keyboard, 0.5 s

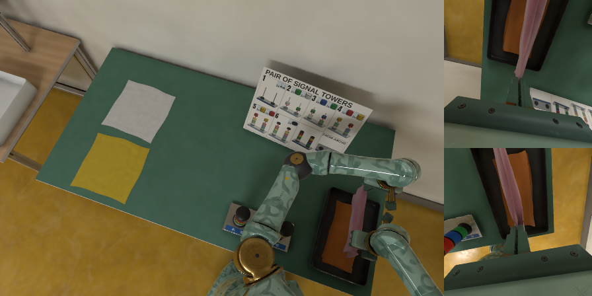R 443 1007 37, 2 100 0, 95 -2 -32, 3. L 512 1009 228, 0 100 0, -95 0 32, 2. Base. Camera 2005, 0 94 35, 100 0 0

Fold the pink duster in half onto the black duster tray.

R> a41 f7 s18 e1 x1 L> a38 f6 s20 e1
